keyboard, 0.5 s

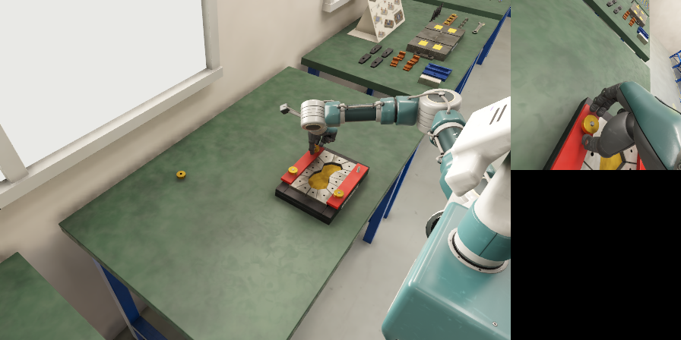R 224 780 937, 1 100 0, 55 -1 83, 38, tips 15 20 125, 24 73 125, 7 73 125, -10 41 65, -22 39 59. Base. Camera 1696, 2 69 72, 100 -2 0

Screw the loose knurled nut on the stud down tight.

> q5 x1 ring 0 -1 1
